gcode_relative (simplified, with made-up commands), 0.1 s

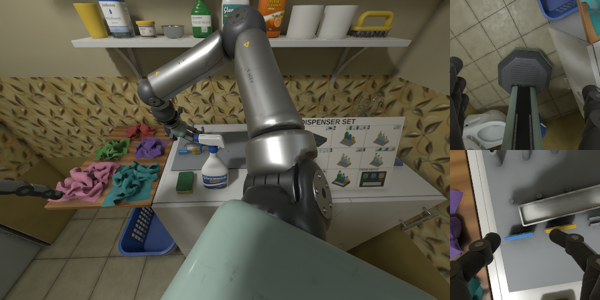R 550 -468 961, 21 -40 -89, -91 -42 -2, 54, tips 0 -37 145, 23 103 129, 0 35 147, -23 98 134. L 485 29 1132, 0 0 -100, 0 -100 0, 126, tips 0 76 145, 23 -74 147, 0 -74 147, -23 -74 147. Base. Head -61 42. Camera 96 -74 1409, 36 -64 -68, -87 -49 0

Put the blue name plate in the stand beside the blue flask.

T1 G91 G1 X1.8 Y2.1 Z-8.4 A0.0 B0.5 C1.5 S55.0
